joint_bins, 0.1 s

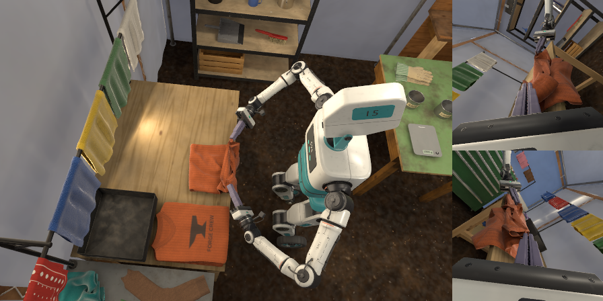R joints 41 69 -78 97 -164 -42 -10, 475 -175 896, 44 90 -3, 56 -25 79, 2. L joints 45 63 -84 102 -156 -32 -19, 474 108 895, 45 -89 -3, -56 -26 -78, 3. Torso joints 337. Base. Camera 543 628 2304, -2 -46 -89, -100 -6 6

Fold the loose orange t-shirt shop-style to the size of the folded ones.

146 127 111 125 129 125 120 0 140 127 119 123 120 123 131 2 128 128 128 128
